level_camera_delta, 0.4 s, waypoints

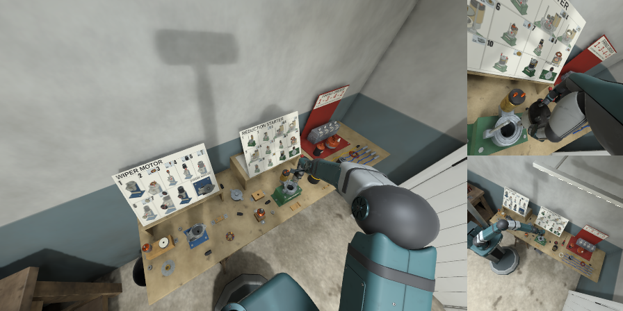R 348 700 466, 1 100 0, 25 0 97, 28, tips 15 17 124, 16 75 126, 6 45 63. Base. Head 62 50. Camera 961, 0 77 64, 100 0 0

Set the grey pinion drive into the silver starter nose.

R500549500500500500485t501518497i502484496m500500500 B500500500
